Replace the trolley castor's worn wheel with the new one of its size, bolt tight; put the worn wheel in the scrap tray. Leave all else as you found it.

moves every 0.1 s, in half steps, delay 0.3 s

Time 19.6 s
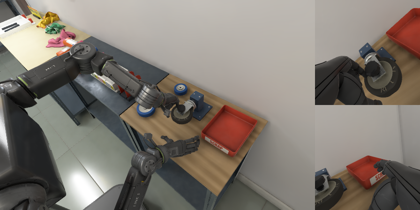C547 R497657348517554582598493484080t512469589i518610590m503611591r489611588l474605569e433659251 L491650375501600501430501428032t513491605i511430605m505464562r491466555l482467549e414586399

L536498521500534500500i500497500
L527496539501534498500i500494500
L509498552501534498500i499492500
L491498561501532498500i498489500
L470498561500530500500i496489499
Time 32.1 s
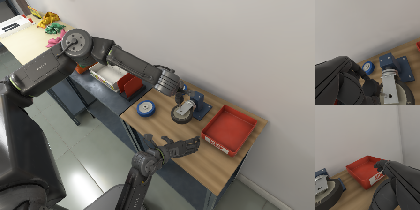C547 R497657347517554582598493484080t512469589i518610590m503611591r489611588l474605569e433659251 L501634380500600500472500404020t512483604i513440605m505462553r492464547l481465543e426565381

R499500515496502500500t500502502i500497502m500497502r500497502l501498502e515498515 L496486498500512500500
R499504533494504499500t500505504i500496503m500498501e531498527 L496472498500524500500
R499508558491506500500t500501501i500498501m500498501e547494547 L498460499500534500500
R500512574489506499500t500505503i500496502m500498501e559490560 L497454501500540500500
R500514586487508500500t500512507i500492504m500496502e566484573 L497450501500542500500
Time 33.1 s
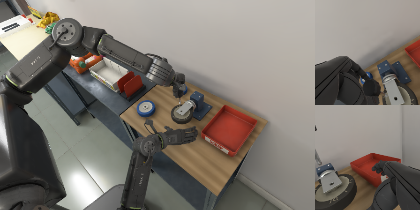C547 R498661364522561576597491479080t512477595i517603594m503607593r489608590l475603572e447656267 L501624380500600500444500417020t512483604i513440605m505462553r492464547l481465543e419557388

R509502557 L498462499500534500500
R507500542l500501499 L498468499500530500500
R505500525 L498472499500524500500t503486497
L498478499500518500500
hold
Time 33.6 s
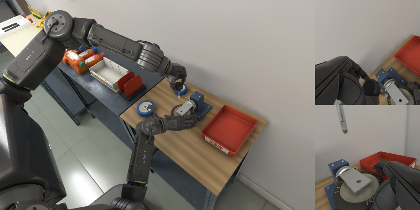C547 R501663379524564573597490477080t512471592i517607592m503608593r489608590l475603573e449652281 L501615380500600500423500436020t512483604i513440605m505462553r492464547l481465543e413554393

L497492496
hold
hold
L498498499
hold
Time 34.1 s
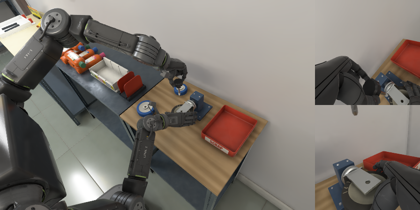C547 R501663382524564573597490477080t512471591i517607592m503608593r489608590l475604571e449652283 L501612380500600500417500444020t513483604i513440605m505462553r492464547l481465543e411554394

Rt500505504i500495504m500495504r500496504l501496505
hold
Ri500495504m500495504r500495504l501496505
Rt500498498i500495504m500494504r500494504l501496504
Rt500497497i500495504m500494504r500494504l501495504
Rt500497497i500494504m500494503r500495503l500495504
Ri500496502m500495503r500495503l500495504
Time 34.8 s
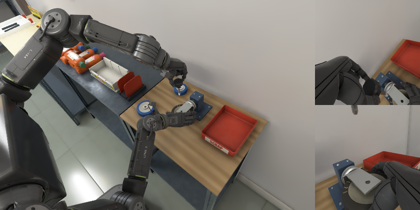C547 R501663382524564573597490477080t512474594i517601597m503601598r489602595l476598578e449652283 L501612380500600500417500444020t513483604i513440605m505462553r492464547l481465543e411554394

Ri500498501m500497502r500495503l500495504 Lt500486497
Rt500508506i500493503m500498500r500494504l500495503
Rt501518510i499488504m500496500l500497502
Rt501524511i499484505m500493501
Ri499485504m500492501
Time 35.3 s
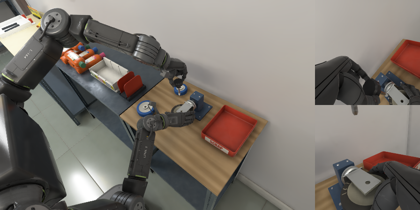C547 R501663381524564573597490477080t513473593i518596600m503596602r490594600l477590584e449652283 L501612380500600500417500444020t513483604i513440605m505462553r492464547l481465543e411554394

Rt500520506i499480506m500488503r500495500l500497502
Rt499519505i499478506m500487503r500494500l500496503
Rt498519504i498477506m500486503r500495500
Rt496518504r501494502
Rt495517503i498476506m501486502r501493502
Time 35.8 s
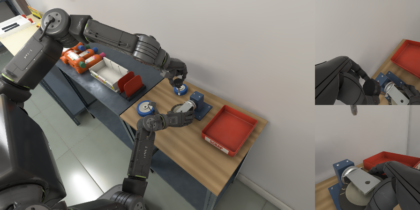C547 R501663381524564573597490477080t515486601i519593602m503593603r489589601l476587586e449652283 L501612380500600500417500444020t513483604i513440605m505462553r492464547l481465543e411554394

hold
Rt494516503r502494501
R494500495
R485498485
R472498472t494514503m501485502r502493502
R460498456
R446496436t493513503e476522442
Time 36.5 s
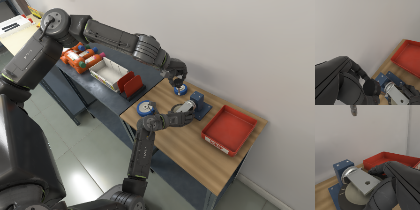C547 R501662381524564573597489477080t515487601i519594602m503593604r489589602l477584588e449652283 L501612380500600500417500444020t513483604i513440605m505462553r492464547l481465543e411554394

R444498417500502500500e474524425
R478496403500504500500e490518416
R525496400500506500500e510508417
R577494414500508500500e533496436
R608494437500510500500t498514503i496477505r503492502e549486462
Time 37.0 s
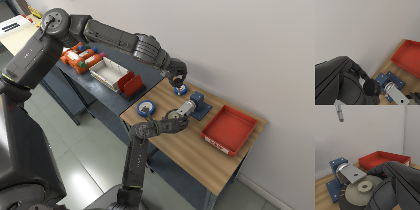C547 R492662370525564573597489477080t512485601i520593603m503592604r489589602l477584588e444657270 L501612380500600500417500444020t513483604i513440605m505462553r492464547l481465543e411554394

R625492468500512500500e558478497
R631492496501512498500e563472526
R632492515501510498500e564468547
R634492525501510498500t499513503r503491502e564462558
R632492528501510498500e566456564
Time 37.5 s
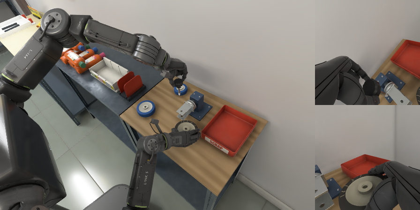C547 R509662357529564571595490471080t511486601i519591604m503592604r489589603l477584588e453654263 L501612380500600500417500444020t513483604i513440605m505462553r492464547l481465543e411554394

R629492529501510498500e577442560
R621492527500510500500e573438559
R611492524500510500500e563438560
R594492520
R574492518501506498500
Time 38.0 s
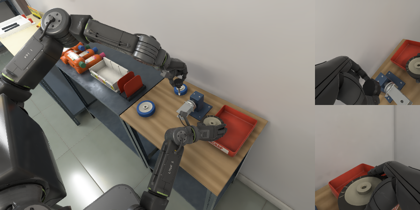C547 R537661362534563570593489464080t512485601i519590604m503592605r489588603l477584588e467645274 L501612380500600500417500444020t513483604i513440605m505462553r492464547l481465543e411554394

R548494512t499514503i495480504
hold
hold
hold
hold
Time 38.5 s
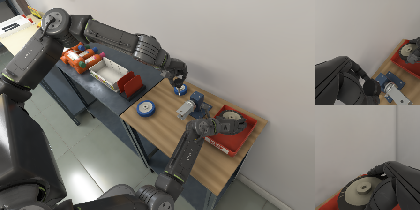C547 R554661365537563568591489460080t512485601i519590604m503592605r489588603l477584588e473637282 L501612380500600500417500444020t513483604i513440605m505462553r492464547l481465543e411554394

hold
hold
R497496501
hold
R496496500
R496496500
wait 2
Rm502485502
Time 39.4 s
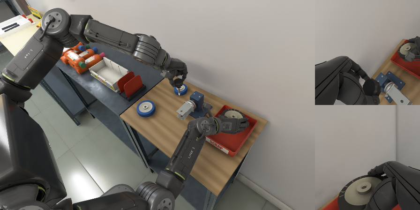C547 R555660366538563568591489460080t513485601i518590604m503591605r488588603l477584588e473637283 L501612380500600500417500444020t513483604i513440605m505462553r492464547l481465543e411554394

R498502499
R496522498502500501500
R497546496
R497562496
R497564496
R496554498
R496542498
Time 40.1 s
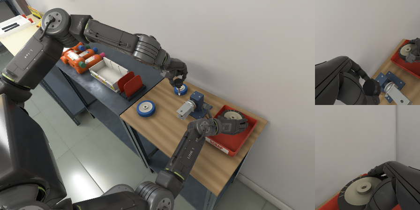C547 R555664366537563568591490460080t513485601i518590604m503591605r488588603l477584588e473637284 L501612380500600500417500444020t513483604i513440605m505462553r492464547l481465543e411554394

R496524498
hold
hold
R496500498
R498500499499502502500t496514503i495479504
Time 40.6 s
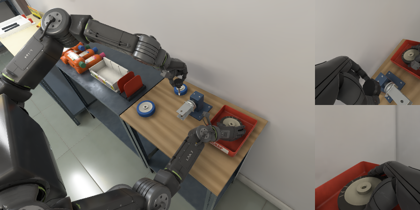C547 R555675366537562569591490460080t513485601i518590604m503591605r488588603l477584588e471637287 L501612380500600500417500444020t513483604i513440605m505462553r492464547l481465543e411554394

hold
hold
hold
R498498499500500500500
hold
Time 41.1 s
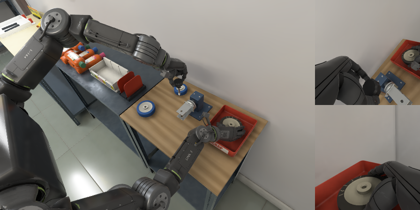C547 R554675366538563568591490459080t514485601i518590604m503591605r488587603l477584588e470637287 L501612380500600500417500444020t513483604i513440605m505462553r492464547l481465543e411554394

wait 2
Rt501509503i498488503m502491501r502496501
Rt499501501i499498501m500499501r500499500l500501500
Rt500499500i500501500m500501500r500501500
Rt499499499i499501499m500501499r500502499l500501499
Rt500499499i499501499m500501498r500502499l500502499
Rt500499499i499501499m500501499r500503498
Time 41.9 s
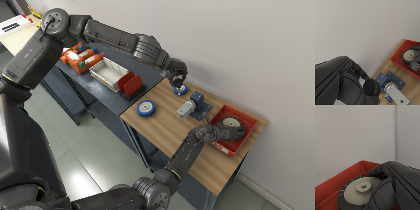C547 R554675366538563568591489459080t514483600i518592603m503593605r488588603l477584588e470637287 L501612380500600500417500444020t513483604i513440605m505462553r492464547l481465543e411554394

Rt498495496i499508494m501508493r501509494l500507495
Rt498490492i500512491m501512490r502514491l499515488
Rt499491492i500509493m501509493r501512492l499513489
Rt500496497i500504498m500503498r500506496
R497490496t501501501i500500501
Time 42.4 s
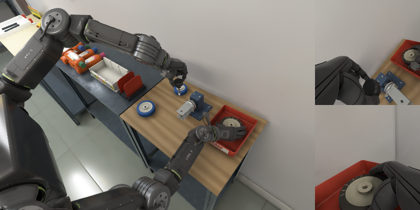C547 R555675366538563568591490459080t513480598i518596601m503597602r488593600l477587586e470637287 L501612380500600500417500444020t513483604i513440605m505462553r492464547l481465543e411554394

R497470494t501503503i500499501
R491444491
R480416490500496500500
R457408491500490500500
R420426497500480500500e494528443
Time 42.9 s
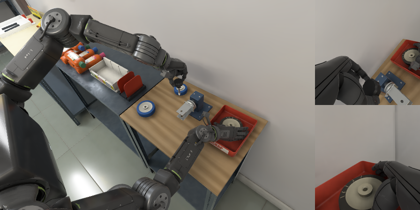C547 R555674366538563568591490459080t512474594i518604595m503604596r489604593l476598577e471637286 L501612380500600500417500444020t513483604i513440605m505462553r492464547l481465543e411554394

R387452504500472500500e483534437
R367472509500466500500e474536437
R357482511500464500500e471534442
R357486511500464500500e471530447
R354488512500462500500e475524453
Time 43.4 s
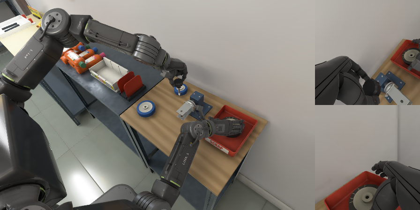C547 R544659365532563571594490467080t513475595i518604595m503604596r489604593l476598577e470642276 L501612380500600500417500444020t513483604i513440605m505462553r492464547l481465543e411554394

R356488513500462500500e477520458
R356486513500462500500e478516464
R356486513500464500500e479514471
R356486513499464502500
R354488516499462502500
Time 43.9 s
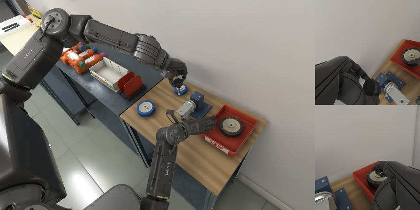C547 R515656367514563576599489491080t513475595i518604595m503604596r489604593l476598577e464648265 L501612380500600500417500444020t513483604i513440605m505462553r492464547l481465543e411554394

R359494523499460502500
R365502542500458500500e488506514 Lt502486497
R379516563500458500500e493502535
R399530585500460500500e499496558
R421540599500462500500e501490571
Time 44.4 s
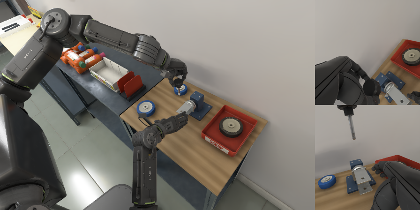C547 R486653370494564577598489516080t513475595i518604595m503604596r489604593l476598577e459651261 L501612380500600500417500444020t513483604i513440605m505462553r492464547l481465543e411554394

R440542602500466500500e505484577
R454540593500472500500e504482574
R461536579500476500500e504482565
R471528559500482500500
R483516536
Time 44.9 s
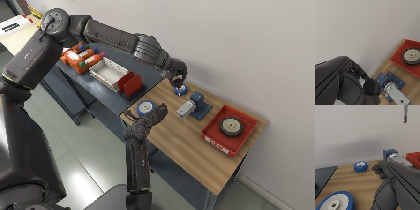C547 R465660389472564572589489544080t513475595i518604595m503604596r489604593l476598577e458650274 L501612380500600500417500444020t513483604i513440605m505462553r492464547l481465543e411554394

hold
hold
hold
R487518511t500498498i500502498m500502498r500502498l499503497
R476536524500498500500t500496497i500504497m500504497r500504497l499505495
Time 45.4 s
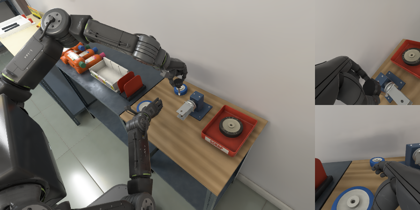C547 R460664398466564569585490552080t513475595i518604595m503604596r489604593l476598577e458648281 L501612380500600500417500444020t513483604i513440605m505462553r492464547l481465543e411554394

R468552535t500497497
R467556537l499503496
R473550531
R479540523
R489526512
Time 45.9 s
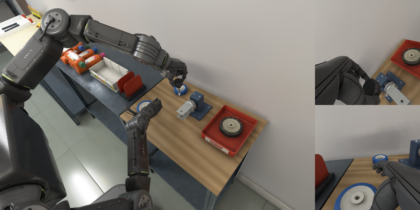C547 R457670402465564568584490553080t513471592i518607592m503608593r489608590l475603573e453649285 L501612380500600500417500444020t513483604i513440605m505462553r492464547l481465543e411554394

hold
hold
hold
hold
hold
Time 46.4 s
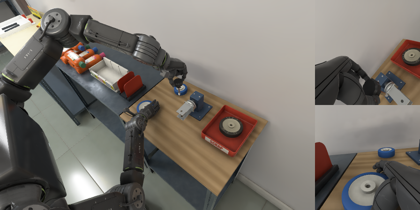C547 R454677407465564568584490553080t513471591i518607592m503608593r489608590l475602574e449649289 L501612380500600500417500444020t513483604i513440605m505462553r492464547l481465543e411554394

hold
R499498497 Lt500486497
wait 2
Rt500505504i500494504m500495504r501495504l501495505
hold
Ri500494504m500495504r500495504l501495505
Rt500499499i500496503m500495503r500495504l500495504
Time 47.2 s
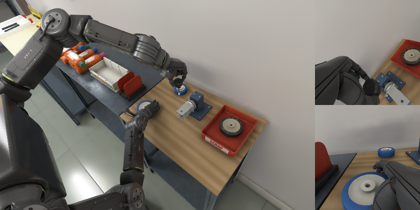C547 R454677406465564568584490553080t513472592i518606593m503607594r489607591l476600575e449649288 L501612380500600500417500444020t512483604i513440605m505462553r492464547l481465543e411554394

Rt500497498i500496503m500495504r500495504l500495504
Ri500496503m500495503r500494504
Rt500498498i500495503m500495503r500494504l500495503
Rt500499499i500495503m500494503r500493503l500494504
Ri500500499m500495503r500493503
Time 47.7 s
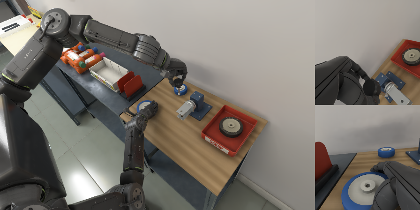C547 R454677406465564568584490553080t513473593i518598599m503599600r490598598l477592583e449649288 L501612380500600500417500444020t512483604i513440605m505462553r492464547l481465543e411554394

Ri500499500m500499500r500496502l499500500
Rt500508505i500495502m500499500r500499501
Rt500517509i500489504m500495500l500502499
Rt501524511i499485504m500492501r500495501
Rt500520508m500492501r500493502l500501499
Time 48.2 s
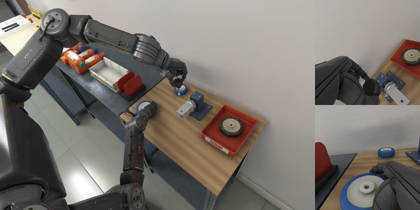C547 R454677406465564568584489553080t513472592i518594601m503595602r490592601l477587586e449649288 L501612380500600500417500444020t512483604i513440605m505462553r492464547l481465543e411554394

Rt500520505i499481505m500487503r500493502l500498501
Rt499519504i499479506m500486503r499493502l500496502
Rt498518504i499479506m500485503
Ri499478505
Rt496517503r500495501
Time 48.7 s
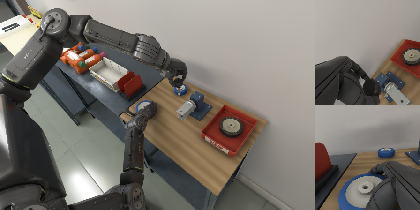C547 R454677406465564569584489553080t515486601i518591602m503592604r490589602l477587586e449649288 L501612380500600500417500444020t512483604i513440605m505462553r492464547l481465543e411554394

hold
R498500499
R498484499t496516503i498478505r500494501
R500462496e519492499
R506434485502506501500e522496489
R515418467502514501500t497515503r502494501
